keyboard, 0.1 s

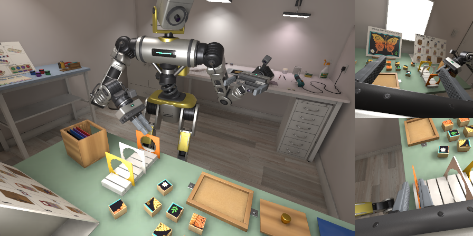R -101 376 596, 66 67 -33, -45 0 -89, 18. L 243 201 641, -71 7 -70, -70 -3 71, 110. Base. Camera 501, 2 47 88, 100 -5 0

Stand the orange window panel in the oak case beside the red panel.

R> f1
